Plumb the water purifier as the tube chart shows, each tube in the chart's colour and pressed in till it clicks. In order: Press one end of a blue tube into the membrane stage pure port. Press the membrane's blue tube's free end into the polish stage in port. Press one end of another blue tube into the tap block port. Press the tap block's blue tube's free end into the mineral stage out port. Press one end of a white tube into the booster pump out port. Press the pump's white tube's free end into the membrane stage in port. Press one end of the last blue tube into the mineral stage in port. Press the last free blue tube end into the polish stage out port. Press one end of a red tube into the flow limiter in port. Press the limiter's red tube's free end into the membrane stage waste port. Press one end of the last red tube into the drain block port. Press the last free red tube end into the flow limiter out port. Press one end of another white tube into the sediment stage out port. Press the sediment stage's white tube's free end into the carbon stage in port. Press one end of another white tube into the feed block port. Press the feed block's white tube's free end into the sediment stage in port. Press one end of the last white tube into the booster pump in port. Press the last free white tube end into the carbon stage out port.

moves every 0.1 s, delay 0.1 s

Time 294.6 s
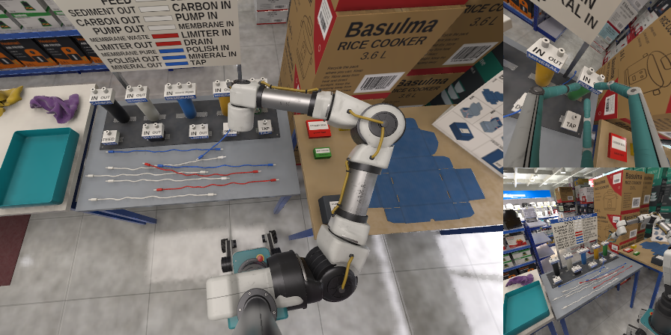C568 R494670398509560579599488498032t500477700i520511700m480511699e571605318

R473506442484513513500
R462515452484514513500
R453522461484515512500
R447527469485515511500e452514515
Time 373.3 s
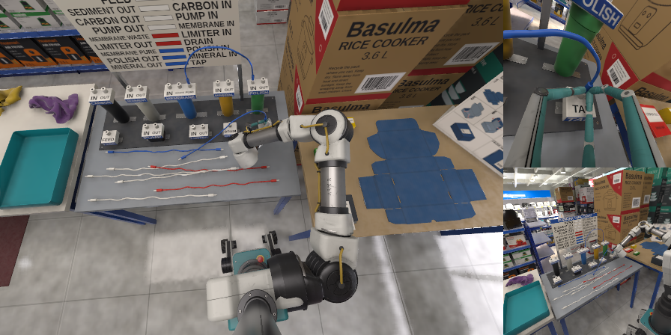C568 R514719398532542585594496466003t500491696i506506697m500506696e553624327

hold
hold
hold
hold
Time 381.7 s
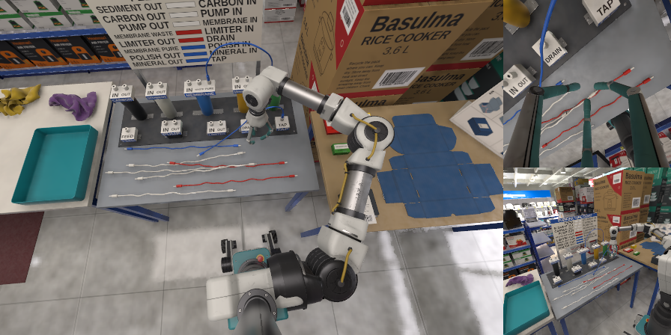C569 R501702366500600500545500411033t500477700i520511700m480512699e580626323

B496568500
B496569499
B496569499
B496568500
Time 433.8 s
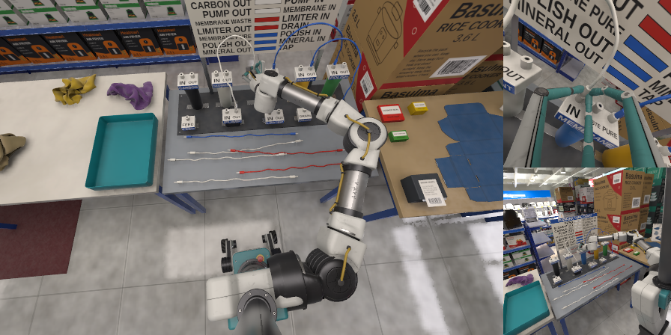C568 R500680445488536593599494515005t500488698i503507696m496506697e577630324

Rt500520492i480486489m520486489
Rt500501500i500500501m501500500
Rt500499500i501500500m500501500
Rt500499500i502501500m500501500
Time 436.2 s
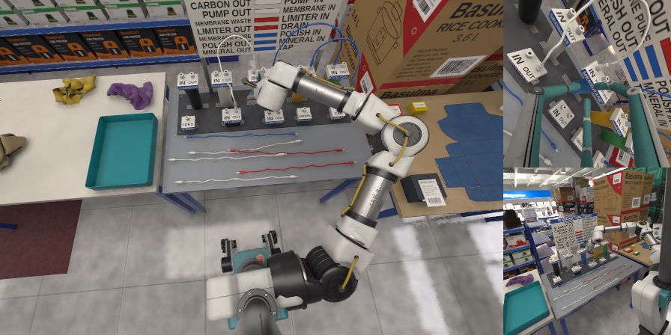C568 R505673411491568573581463545031t500478699i519511699m481511700e588612313

R503495470486486485500
R504497471485485486500
R505501473485485486500
R506506475485484487500
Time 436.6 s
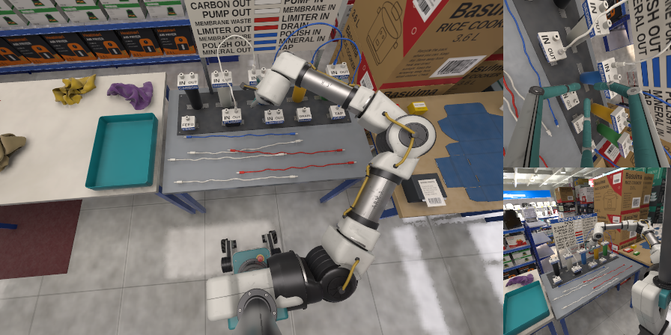C568 R506673401492580560566459563031t500478699i519511699m481511700e588608312

R507511477486484488500
R508516479486483489500
R509521480485483490500
R510524482485483490500
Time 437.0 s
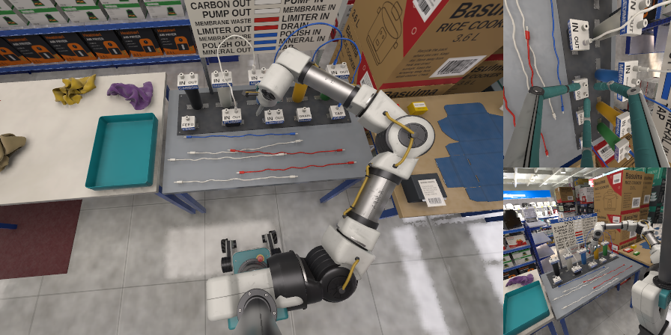C568 R509678392494589545547463580031t500478699i519511699m481511700e588609312

R511526483485483491500
R511528483485482491500
R511527484485482493500
R511528484485481493500
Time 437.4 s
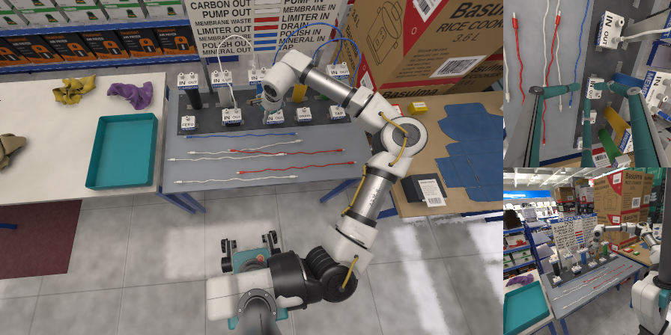C568 R513687386496596528526474593031t500478699i519511699m481511700e588614314

R511528484485481494500
R510528483485481495500e496515508
R509526485486483496500
R508522487488486497500
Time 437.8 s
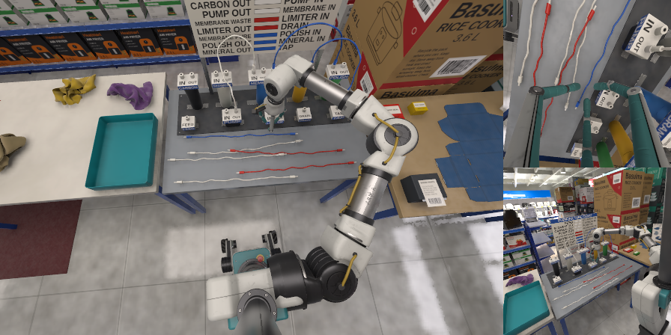C568 R517697379499599510504490599031t500478699i519511699m481511700e588619316

R506516491492490498500
R503508494495494499500
hold
hold
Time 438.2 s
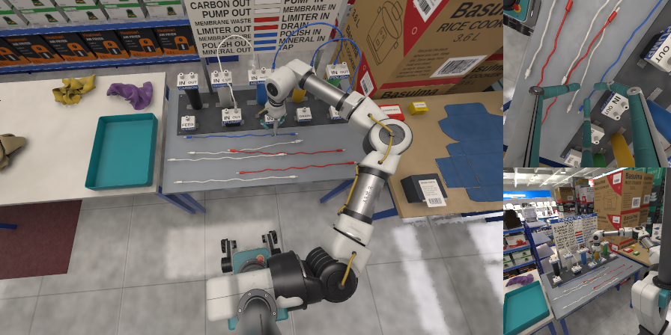C568 R519702376500600500492500600031t500478699i519511699m481511700e587622317

hold
hold
B500497500
B498486500
B496471500
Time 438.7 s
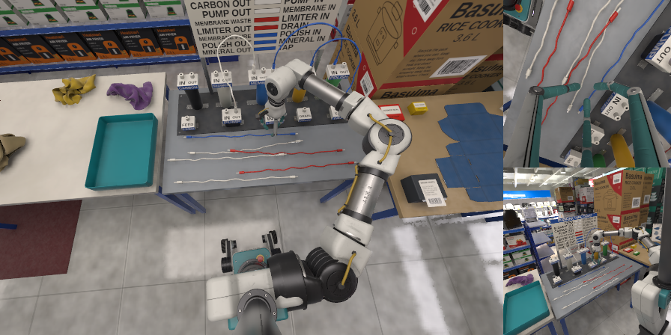C568 R519702376500600500492500600031t500478699i519511699m481511700e587622318

B495456500
B494446500
B494442500
B494445500
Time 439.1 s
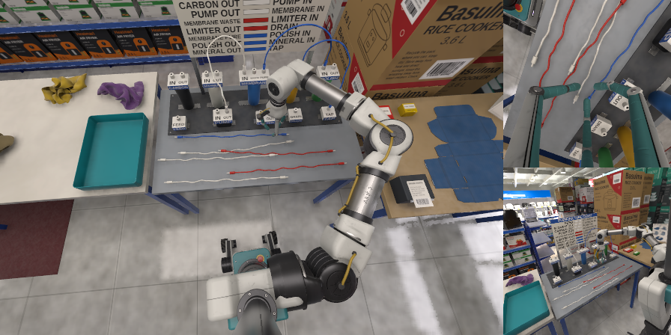C568 R522702376501600500492500600031t500478699i519511699m481511700e592623318

B494452500
B495463500
B497476500
hold
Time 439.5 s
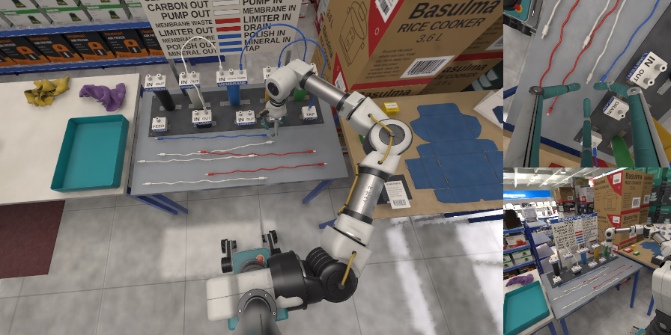C568 R518703376499600500492500600031t500478699i519511699m481511700e584622317

R493498498
hold
hold
hold
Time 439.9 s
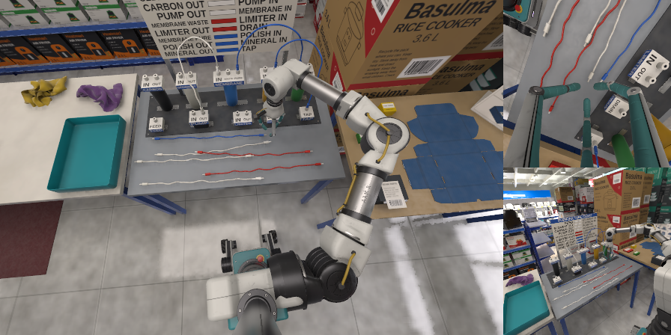C568 R517702375500600500492500600031t500478699i519511699m481511700e584622318

hold
hold
hold
hold
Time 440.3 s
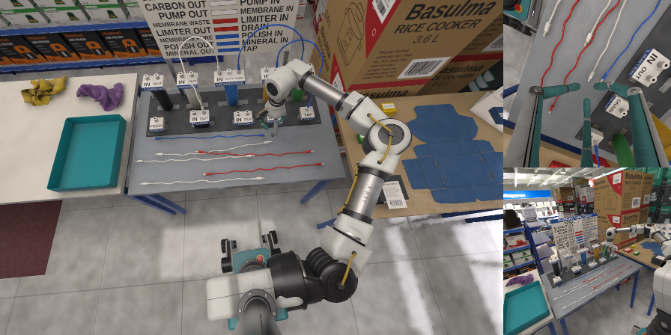C568 R519702376500600500492500600031t500478699i519511699m481511700e587622318

hold
R494514507500501500500
R489531515500502500500
R483548523500503500500
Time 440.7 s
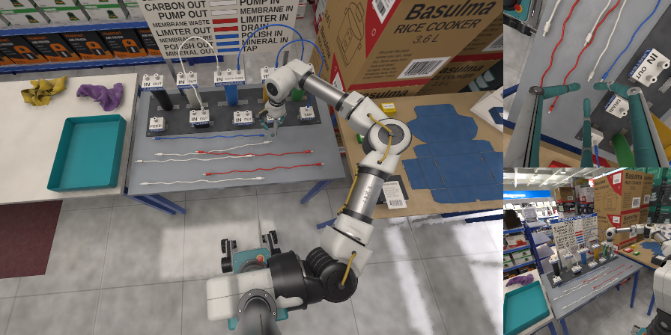C568 R519703376500600500492500600031t500478699i519511699m481511700e586623318

R480555527500504500500
R479557528501504500500
R480557526501504500500
R485551519e473531512
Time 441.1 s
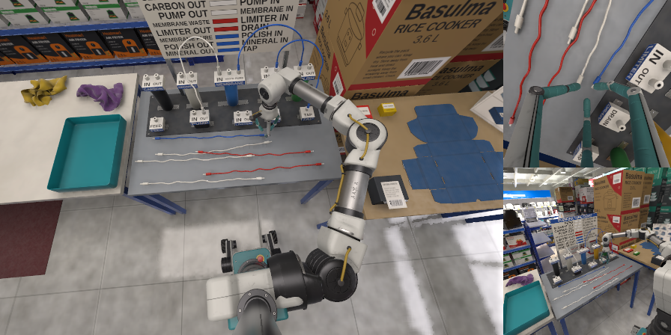C568 R513720385500600499496501600031t500478699i519511699m481511700e577632324

R491542511e481524508
R497525504
R499512500
hold
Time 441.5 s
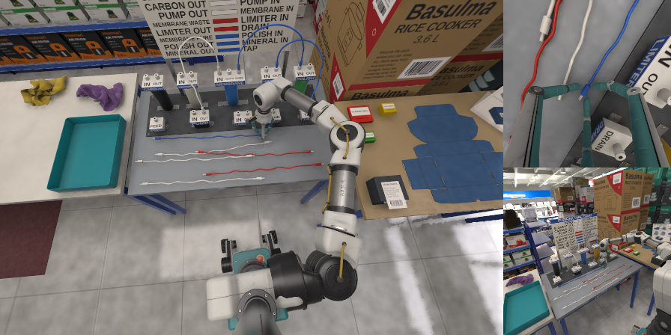C568 R510736390500600499498501600031t500478699i519511699m481511700e570640327

Rm500501500
hold
hold
Rt500505500i496498500m504498500
hold
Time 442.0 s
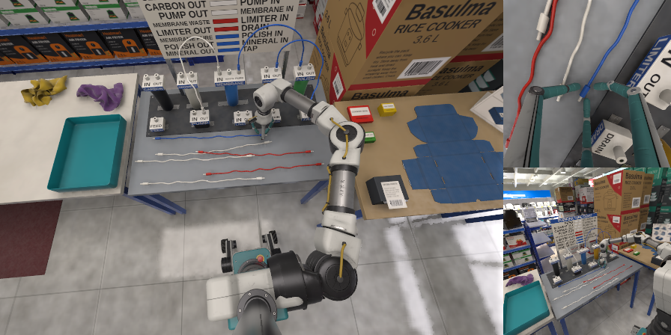C568 R510736390500600500498500600031t500478699i519511699m481510699e570641327

Rt500505500i496498500m505498500
R499500499t500505500i496498500m504498500
Rt500505500i496498500m504498500
Rt500505500i496498500m504498500
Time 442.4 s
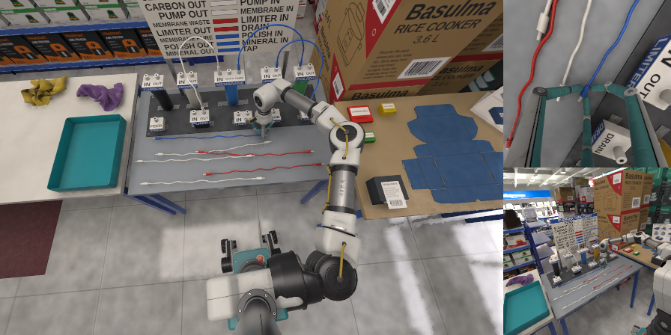C568 R510736390500600500498500600019t500484700i514508699m485508699e570641327

Rt500500499i496497500m500501500
Rt500507497i492495497m507495497
Rt500514495i484490493m516490493
Rt500520493i478486489m522486490
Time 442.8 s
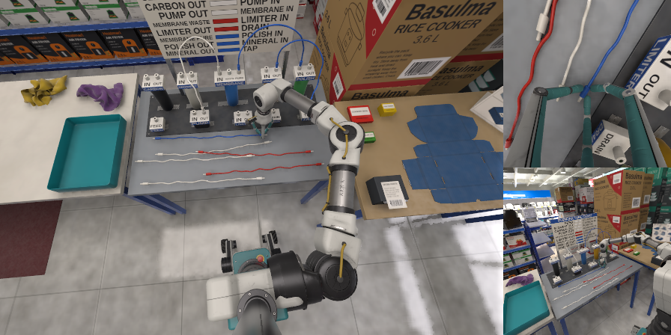C568 R510736390500600500498500600014t500485699i511507699m489507698e570641327

R500497499500500499500t500520493m516488493
R500492499t500521492i489486494m512487494
R499489495500500497500i490486494m511487494
R499488488501500495500t500520493i490485494m511486494
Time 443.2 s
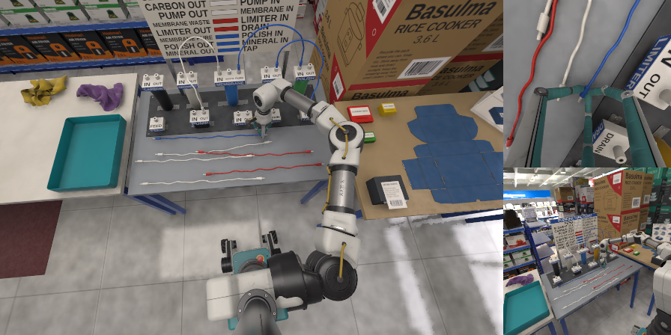C568 R510736390501600500498500600006t500486699i504506697m495506697e569640327

R498492480501500493500
R499495473500500492500i491484494m510485494
R499498470500500492500
R499498470500500491500i492483494m509485494
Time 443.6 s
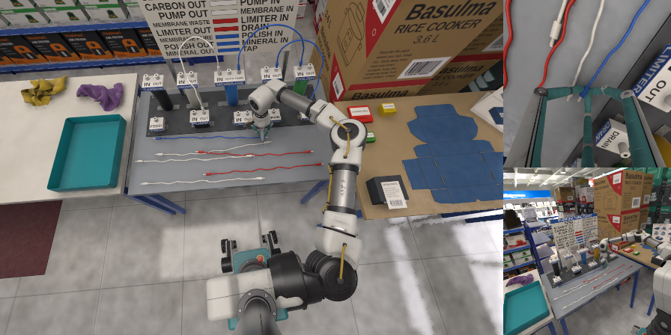C568 R510733384508600500498500600006t500486699i504506697m494505697e569637327

R499499470500500491500
R499499471500500490500
R498500472500500488500t500521492i494484495m508485495
R497501472499500484500
